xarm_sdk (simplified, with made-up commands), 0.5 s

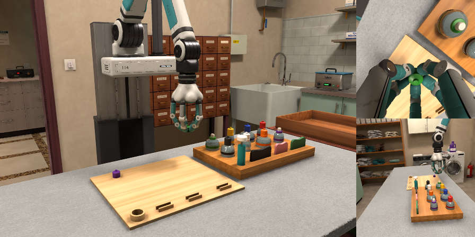R 509 61 130, 0 -1 -100, 99 -16 0, 19, tips 0 -17 146, 16 -5 147, 10 14 146, -11 14 146, -16 -5 147. Base. Camera 1358 -375 382, -88 42 -23, 43 90 -1
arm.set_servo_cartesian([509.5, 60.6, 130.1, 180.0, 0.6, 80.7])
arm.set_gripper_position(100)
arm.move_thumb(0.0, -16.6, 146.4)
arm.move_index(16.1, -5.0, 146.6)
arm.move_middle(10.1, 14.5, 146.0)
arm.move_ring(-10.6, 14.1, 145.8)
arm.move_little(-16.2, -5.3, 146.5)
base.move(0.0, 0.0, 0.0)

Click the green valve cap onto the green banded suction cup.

arm.set_servo_cartesian([509.5, 160.8, 120.7, 180.0, 0.2, 80.7])
arm.set_gripper_position(19)
arm.move_thumb(0.0, -8.4, 142.1)
arm.move_index(2.8, -1.2, 139.3)
arm.move_middle(3.1, 4.5, 140.0)
arm.move_ring(-3.1, 4.2, 139.7)
arm.move_little(-3.0, -1.2, 139.3)
base.move(-0.1, 0.0, 0.0)
